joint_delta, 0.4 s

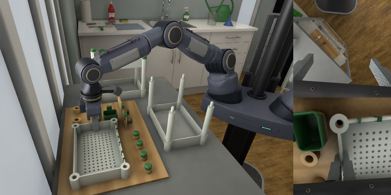R joints 24 55 -11 41 -9 75 17, 581 -516 34, 0 -1 -100, 70 71 -1, 4. L joints -37 11 -2 91 -16 89 37, 367 90 292, 0 0 -100, 0 100 0, 110. Torso joints 503. Base. Camera 991 -99 506, -76 -39 -52, -48 88 4

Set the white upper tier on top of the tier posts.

R479462498433500607495496 B500500500
